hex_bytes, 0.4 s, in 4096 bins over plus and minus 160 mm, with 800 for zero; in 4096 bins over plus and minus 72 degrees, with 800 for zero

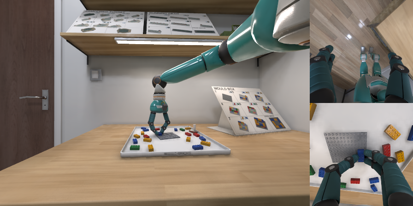R 20 133 494, -1 100 -1, -94 -1 -33, 11, tips 0 -15 145, 12 13 146, -12 13 146. L -377 -59 59, 0 100 0, 70 0 72, 126, tips 0 75 145, 12 -74 147, -12 -74 147. Base. Head -46 0. Camera 160, 0 0 100, 100 0 0

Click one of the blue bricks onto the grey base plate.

7FD7FE7E5800800800FFF800800800800800800800800800800800800800800800000800800800800800800800800800800800800800800
